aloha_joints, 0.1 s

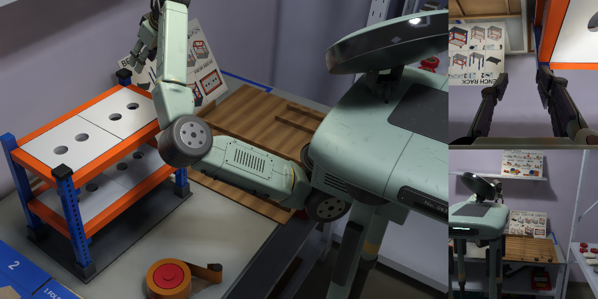R joints -45 115 58 85 87 99 137, 797 -36 387, 50 -5 -87, 6 100 -2, 50. Torso joints 618. Base. Camera -35 839 1043, 42 -65 -63, -83 -56 2
[-0.778, 1.999, 1.017, 1.485, 1.517, 1.736, 2.386, 0.41, 0.618, 0.000, 0.000, 0.000]

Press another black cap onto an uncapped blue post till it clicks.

[-0.745, 2.014, 1.003, 1.551, 1.439, 1.782, 2.257, 0.41, 0.618, 0.000, 0.000, 0.000]
